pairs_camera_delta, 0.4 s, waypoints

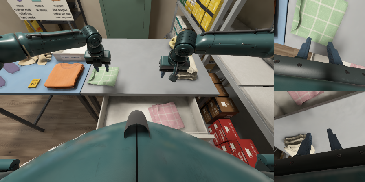R 151 -78 545, -1 33 94, -100 -5 1, 41. L -189 -119 611, -8 42 90, 100 1 9, 42. Base. Head 0 53. Camera 1347, 0 -61 -79

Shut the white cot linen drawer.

R: position x=+4 y=-84 z=+20 rotation rx=-5.3 ry=+2.1 rz=+5.1 | L: position x=+40 y=-3 z=+80 rotation rx=+4.4 ry=+0.8 rz=+7.1 grip=+1 | base forward=+0 left=+0 turn_left=+0.0
